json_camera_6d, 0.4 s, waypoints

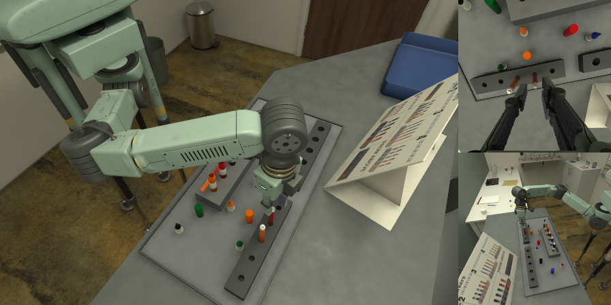R 97 112 625, 6 62 79, 68 -60 42, 25. Base. Camera 707, -5 -62 -78
{"arm": {"position": [0.097, 0.112, 0.625], "rotation": [-0.729, -0.513, 0.453, 0.682, -0.598, 0.420], "gripper": 0.025}, "base": [0.000, 0.000, 0.000]}

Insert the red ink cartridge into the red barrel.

{"arm": {"position": [0.098, 0.121, 0.638], "rotation": [-0.729, -0.511, 0.456, 0.682, -0.598, 0.421], "gripper": 0.025}, "base": [0.000, 0.000, 0.000]}
